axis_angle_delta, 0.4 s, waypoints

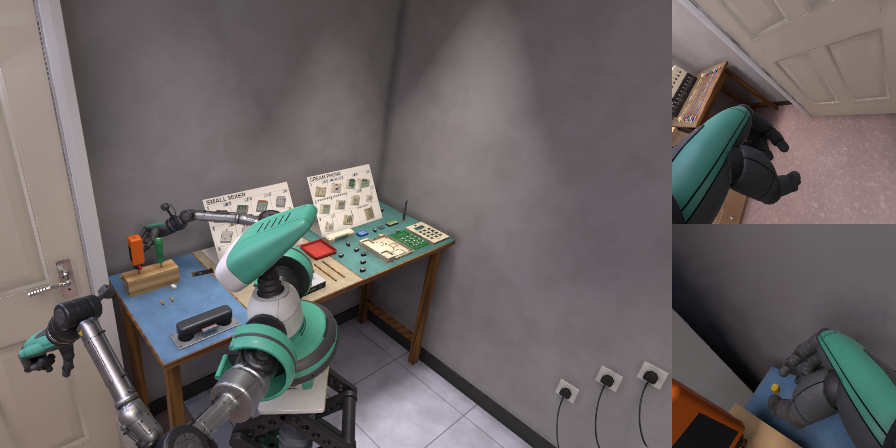R 657 -442 132, 39 67 -64, 84 -54 -5, 14, tips 15 27 124, 15 67 126, 7 44 74, -10 40 66, -21 39 59. L 472 330 293, 0 0 -100, -99 17 0, 15, tips 15 -26 124, 15 -68 125, 6 -44 74, -9 -40 66, -21 -39 60. Base. Camera -113 1024 1065, 2 -89 -45, -99 -6 8

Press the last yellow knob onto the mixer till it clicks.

right position: 2.3 0.2 -4.6; rotation: 0.80 0.24 -0.55 0.7; gripper: 1.4; thumb: 0.0 0.0 0.0; index: 0.0 0.0 0.0; middle: 0.0 -0.1 0.0; ring: 0.0 0.0 0.0; little: 0.0 0.0 0.0
left position: 0.0 0.0 0.0; rotation: -0.13 0.68 -0.72 0.1; gripper: 1.5; thumb: 0.0 0.1 0.0; index: 0.0 0.0 0.0; middle: 0.0 0.0 0.0; ring: 0.0 0.0 0.0; little: 0.0 0.0 0.0
base: 0.0 0.0 0.0
